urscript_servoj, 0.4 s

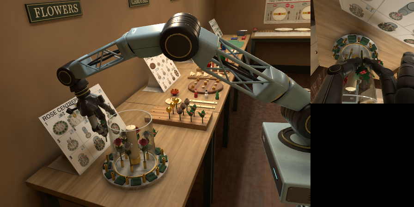R joints -11 52 -22 63 12 85 71, 829 -12 173, -30 -7 -95, 20 -98 1, 2, tips 0 -14 176, 30 117 164, 0 12 178, -30 117 163. Torso joints 452. Camera 377 817 692, 23 -88 -41, -97 -22 -7
servoj([-0.1954, 0.9083, -0.3798, 1.0922, 0.2029, 1.4914, 1.2352])
rq_move(251)
set_thumb([0.000, -0.014, 0.176])
set_index([0.030, 0.117, 0.164])
set_middle([0.000, 0.012, 0.178])
set_ring([-0.030, 0.117, 0.163])
set_torso([0.452])

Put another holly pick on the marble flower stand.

servoj([-0.2134, 0.9243, -0.3673, 1.1182, 0.2092, 1.4428, 1.2362])
rq_move(255)
set_thumb([0.000, -0.012, 0.176])
set_index([0.030, 0.121, 0.160])
set_middle([0.000, 0.008, 0.177])
